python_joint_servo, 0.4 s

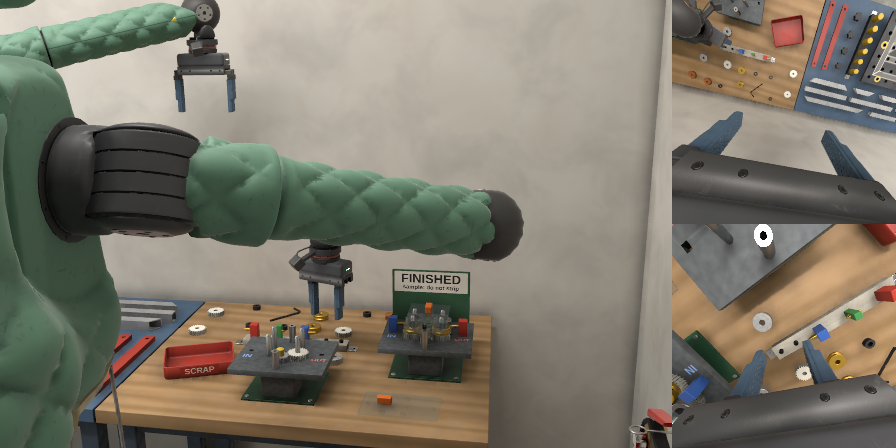R joints 68 53 -84 100 75 -80 68, 768 -315 102, -1 1 -100, 35 94 0, 51. L joints 102 18 -85 73 -82 101 -124, 900 -16 539, 0 0 -100, 0 100 0, 110. Torso joints 838. Base. Camera -766 -657 718, 95 19 -26, 19 -98 -3
right.servo_j([1.188, 0.928, -1.470, 1.752, 1.306, -1.404, 1.191])
right.gripper.move(0.051)
left.servo_j([1.783, 0.313, -1.484, 1.275, -1.427, 1.769, -2.157])
left.gripper.move(0.110)
torso.move(0.838)
base.move(0.000, 0.000, 0.000)

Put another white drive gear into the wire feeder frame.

right.servo_j([1.170, 0.805, -1.456, 1.487, 1.301, -1.364, 1.050])
left.servo_j([1.782, 0.313, -1.484, 1.277, -1.427, 1.767, -2.155])
torso.move(0.839)
